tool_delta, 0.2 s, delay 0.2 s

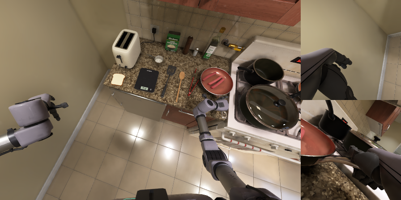R 527 789 265, 43 90 11, 89 -44 10, 0, tips 54 100 77, 22 41 66, 5 44 63, -12 45 58, -29 49 57. L -479 523 156, -28 95 -15, 56 3 -83, 96, tips 15 12 123, 26 -105 124, 5 -106 125, -16 -106 122, -40 -102 103. Base. Camera 817, 0 93 36, 100 0 0

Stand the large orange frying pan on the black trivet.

R501500500499502501500t510496502i502535538m500538547r498533547l496520534 L500500500t500500500
